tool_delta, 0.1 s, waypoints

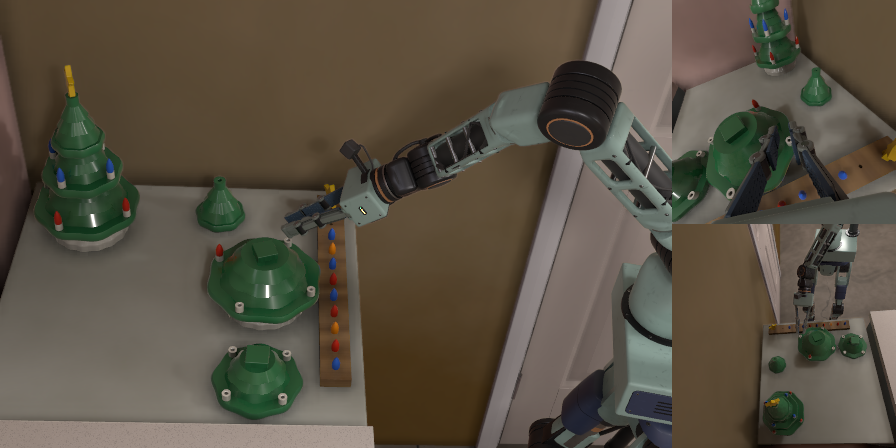R 2 1153 1263, -77 62 13, 17 0 99, 19. Camera 1269, 4 67 74, 100 -6 0

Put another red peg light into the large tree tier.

R429475463500500500500
